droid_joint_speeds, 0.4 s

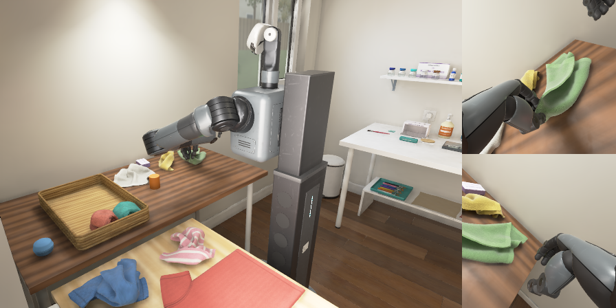R joints 19 46 -18 109 37 -72 26, 607 -279 865, 0 1 -100, 99 13 0, 40, tips 17 18 124, 26 76 124, 6 75 125, -15 75 121. L joints 56 34 -78 108 23 -82 92, 537 -27 812, 0 0 -100, -100 -3 0, 0, tips 19 -43 122, 25 -59 125, 6 -56 123, -13 -53 121. Torso joints 606. Base. Camera -560 910 1378, 61 -70 -36, -75 -66 2

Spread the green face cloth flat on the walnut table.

[-0.10, -0.04, 0.01, -0.03, 0.22, 0.49, -0.47, 0.56, 0.000, 0.000, 0.000, 0.000, 0.000, 0.000, 0.000, 0.003, 0.000, 0.000, 0.000, 0.000, 0.00, 0.00, 0.00, 0.00, 0.00, 0.00, 0.00, 1.00, 0.000, -0.003, -0.002, 0.000, 0.000, 0.000, 0.000, 0.000, 0.000, 0.000, 0.000, 0.000, 0.000, 0.000, 0.000, 0.000]
